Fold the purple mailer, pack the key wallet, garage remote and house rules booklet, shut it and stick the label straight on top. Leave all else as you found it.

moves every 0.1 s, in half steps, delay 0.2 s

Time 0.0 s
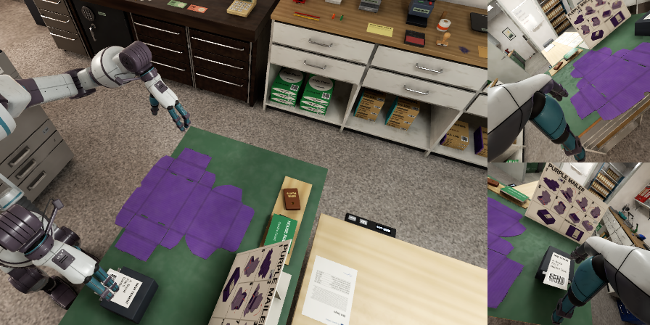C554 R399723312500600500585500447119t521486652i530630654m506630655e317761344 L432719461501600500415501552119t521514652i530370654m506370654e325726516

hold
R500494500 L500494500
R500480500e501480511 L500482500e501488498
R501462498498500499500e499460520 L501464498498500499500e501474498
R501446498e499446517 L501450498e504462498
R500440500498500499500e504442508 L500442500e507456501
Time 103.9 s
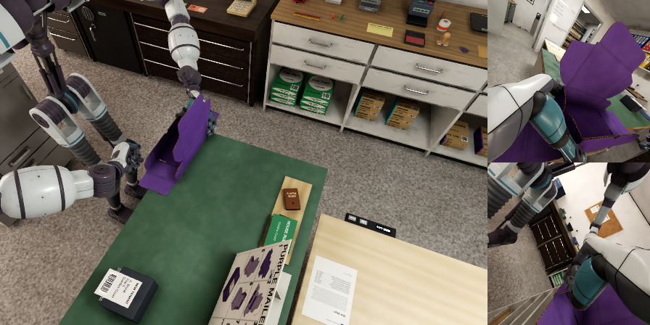C554 R404746432543580542475466591000t530554600i526559653m509554593e302662337 L450751481466545418408500539119t522518648i529361646m506363651e413682634

hold
R507510498502506501500
R519526493505516504500
R536532489506522508500
R550526485508522512500
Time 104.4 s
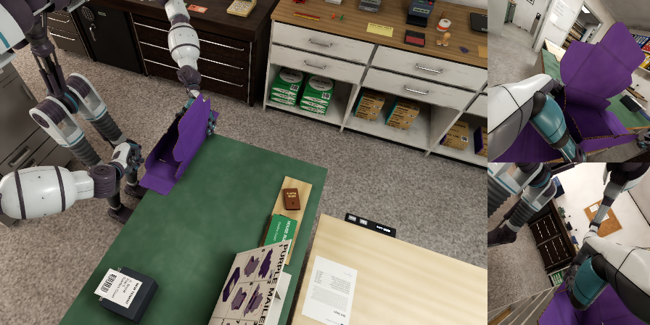C554 R405747432544580541478465591000t530554600i526559653m509554593e302663337 L450751481466545418408500539119t522517649i530361646m506362651e413682634

R556514487510520516500e535520506
R549506497512518523500i499502501e541514504
R543502502514516527500
R535500506514512530500
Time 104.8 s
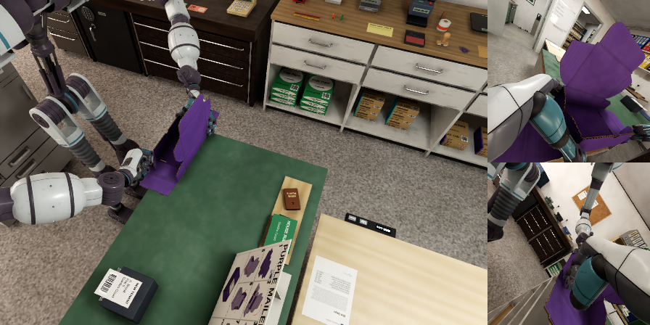C554 R415752429541582540496458590000t530554600i526559653m509554593e307668339 L450751481466545417407500538119t522517649i530361646m505362651e414681634

R529502509515512531500i500501500
R527502515517510533500
R527502515517510533500
R527502518518508531500i499503501
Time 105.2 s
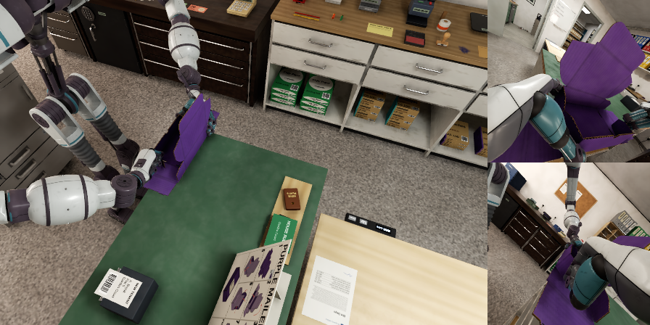C554 R421752431526585546514449585000t530554600i526559653m509554593e315671340 L450751481466545417407500538119t522517649i529361646m505362651e414681635

R524504521513510532500e531524513
R518502526504512532500e530508507
R515500529498514533500e536490501
R512500529497514534500i499505502
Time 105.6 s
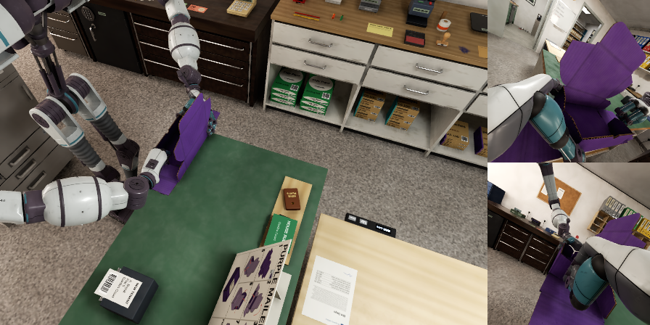C554 R426752435509584554532447578000t530554600i526557653m509554593e323675342 L451751481466545417407500538119t521517649i529361646m505362650e414681635

R508500531497518534500i499504501 Lt501480504m501510501
R504500532495522530500
R501498527495520522500
R497498516
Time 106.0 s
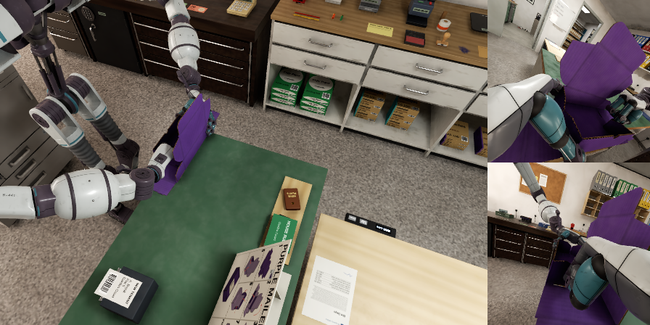C554 R427752440495585552550457575000t530554600i526560654m509554593e330672342 L450751481466545418408500538119t521517649i530361646m506362650e414682635

hold
hold
R501500490500508503500 L501500498
R499502476498522509500
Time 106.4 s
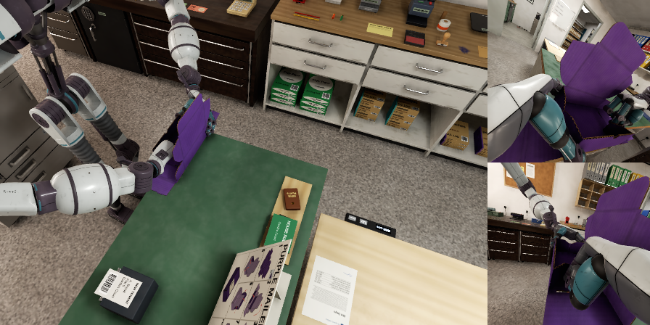C554 R427752444491586551560464571000t530554600i526560654m509554593e332669342 L450751481465545418408500539119t522517649i530361646m506362650e414682634

R496502465500532513500
R491502464504534517500e469472484 Lt502479504i499509503
R487502466509532521500e469474487
R487502466510532522500e468478488
